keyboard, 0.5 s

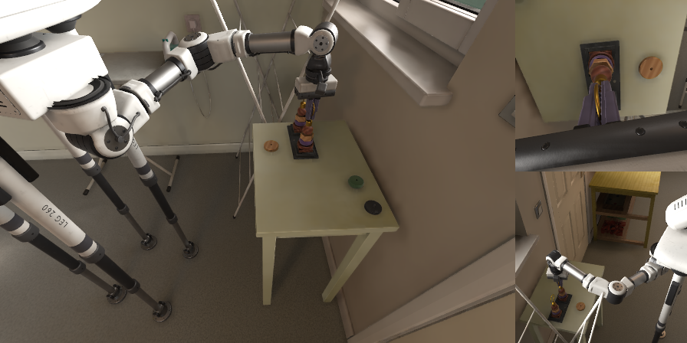R 163 423 648, 0 100 0, -99 0 -17, 4. Base. Camera 580, -1 73 69, 100 2 0

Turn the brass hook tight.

> e59 x3
